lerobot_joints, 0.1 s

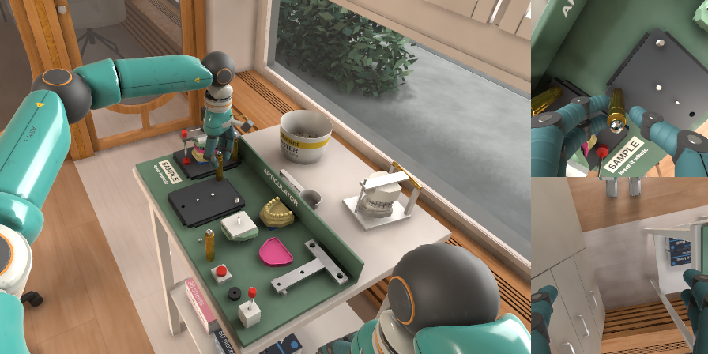R joints 123 51 -73 100 112 -96 -12, 436 -55 1081, 0 0 -100, 0 100 0, 126, tips 0 -75 146, 12 74 147, -12 74 147. L joints 86 95 -71 70 -77 87 -140, 479 581 957, 0 0 -100, -72 -69 0, 20, tips 0 19 146, 12 -19 146, -12 -18 146. Torso joints 438. Camera 238 -143 1553, 35 68 -65, 91 -40 7
{"right_j1.pos": 123.0, "right_j2.pos": 51.5, "right_j3.pos": -72.7, "right_j4.pos": 100.4, "right_j5.pos": 111.8, "right_j6.pos": -96.5, "right_j7.pos": -12.0, "right_grip.pos": 100, "right_thumb_x.pos": 0.0, "right_thumb_y.pos": -74.9, "right_thumb_z.pos": 145.6, "right_index_x.pos": 11.5, "right_index_y.pos": 73.6, "right_index_z.pos": 146.7, "right_middle_x.pos": -11.5, "right_middle_y.pos": 73.6, "right_middle_z.pos": 146.7, "left_j1.pos": 85.6, "left_j2.pos": 94.9, "left_j3.pos": -70.7, "left_j4.pos": 70.1, "left_j5.pos": -77.2, "left_j6.pos": 87.1, "left_j7.pos": -140.0, "left_grip.pos": 16, "left_thumb_x.pos": 0.0, "left_thumb_y.pos": 19.0, "left_thumb_z.pos": 145.5, "left_index_x.pos": 11.5, "left_index_y.pos": -18.5, "left_index_z.pos": 146.4, "left_middle_x.pos": -11.5, "left_middle_y.pos": -18.3, "left_middle_z.pos": 146.4, "t1.pos": 438.2}

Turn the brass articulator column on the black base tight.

{"right_j1.pos": 122.1, "right_j2.pos": 51.3, "right_j3.pos": -73.1, "right_j4.pos": 100.3, "right_j5.pos": 111.5, "right_j6.pos": -95.9, "right_j7.pos": -12.3, "right_grip.pos": 100, "right_thumb_x.pos": 0.0, "right_thumb_y.pos": -74.9, "right_thumb_z.pos": 145.6, "right_index_x.pos": 11.5, "right_index_y.pos": 73.6, "right_index_z.pos": 146.8, "right_middle_x.pos": -11.5, "right_middle_y.pos": 73.6, "right_middle_z.pos": 146.8, "left_j1.pos": 86.5, "left_j2.pos": 94.2, "left_j3.pos": -73.1, "left_j4.pos": 69.6, "left_j5.pos": -76.8, "left_j6.pos": 86.3, "left_j7.pos": -110.1, "left_grip.pos": 18, "left_thumb_x.pos": 0.0, "left_thumb_y.pos": 20.2, "left_thumb_z.pos": 145.5, "left_index_x.pos": 11.5, "left_index_y.pos": -18.9, "left_index_z.pos": 146.4, "left_middle_x.pos": -11.5, "left_middle_y.pos": -19.8, "left_middle_z.pos": 146.4, "t1.pos": 441.6}
